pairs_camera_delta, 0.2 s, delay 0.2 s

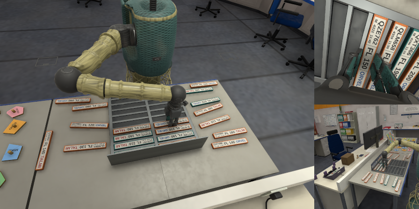R 84 98 948, -4 63 77, 23 76 -61, 34. Base. Camera 817, 5 -64 -77

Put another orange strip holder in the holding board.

position x=+9 y=-15 z=-22 | base forward=+0 left=+0 turn_left=+0.0
